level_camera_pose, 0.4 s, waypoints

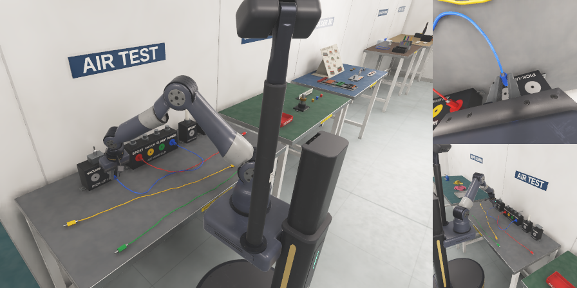R -419 735 971, -22 95 21, -67 0 -74, 14. Base. Camera 800, 1 50 86, 100 -3 0
R395684493478595521433500426014 B500500500

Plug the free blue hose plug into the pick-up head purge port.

R395684496478595521433500426000
